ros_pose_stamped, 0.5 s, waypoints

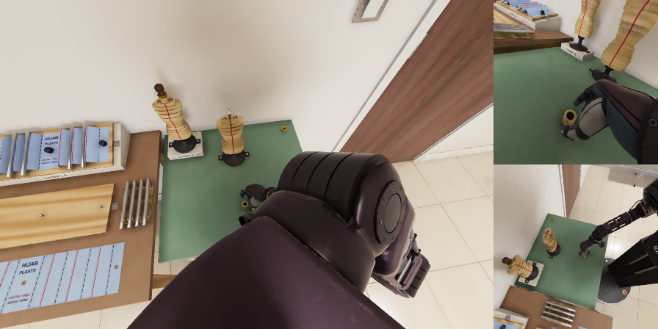R 247 -227 33, 15 40 -91, 94 -35 0, 27, tips 13 12 104, 12 67 106, 6 36 62, -9 34 55, -18 33 50. Base. Head -49 61. Camera 92 -52 730, 32 -37 -87, -76 -65 0
pose: {position: {x: 0.2474, y: -0.2265, z: 0.0326}, orientation: {x: -0.803, y: -0.555, z: -0.178, w: 0.124}}
gripper: {position: 0.0270}
thumb: {thumb_x: 0.0129, thumb_y: 0.0118, thumb_z: 0.1045}
index: {index_x: 0.0124, index_y: 0.0666, index_z: 0.1055}
middle: {middle_x: 0.0056, middle_y: 0.0362, middle_z: 0.0622}
ring: {ring_x: -0.0086, ring_y: 0.0342, ring_z: 0.0552}
little: {little_x: -0.0181, little_y: 0.0327, little_z: 0.0500}
base: {forward: 0.0000, left: 0.0000, turn_left: 0.000}
head: {pan: -0.858, tilt: 1.058}

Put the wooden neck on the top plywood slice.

pose: {position: {x: 0.2483, y: -0.2263, z: 0.0171}, orientation: {x: -0.803, y: -0.555, z: -0.179, w: 0.124}}
gripper: {position: 0.0174}
thumb: {thumb_x: 0.0129, thumb_y: 0.0187, thumb_z: 0.1039}
index: {index_x: 0.0130, index_y: 0.0585, index_z: 0.1049}
middle: {middle_x: 0.0056, middle_y: 0.0361, middle_z: 0.0622}
ring: {ring_x: -0.0086, ring_y: 0.0343, ring_z: 0.0548}
little: {little_x: -0.0177, little_y: 0.0325, little_z: 0.0495}
base: {forward: -0.0002, left: -0.0001, turn_left: 0.000}
head: {pan: -0.857, tilt: 1.058}
